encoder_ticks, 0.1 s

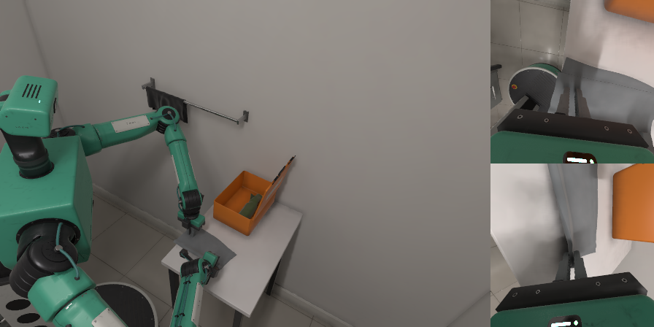R joints 53 52 -85 118 30 -44 -48, 539 -135 23, 52 43 -74, 57 48 67, 8. L joints 91 21 -121 107 -98 61 -53, 486 55 19, -1 0 -100, 64 -77 0, 11. Torso joints 655. Base. Camera 312 -755 1063, 35 71 -61, 93 -36 10
2651,2641,1076,3395,2394,1547,1504,8,3087,2283,674,3260,933,2739,1450,11,655,0,0,2048

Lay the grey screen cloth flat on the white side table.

2651,2641,1076,3395,2394,1547,1504,8,3089,2288,675,3251,941,2740,1434,24,655,0,0,2048
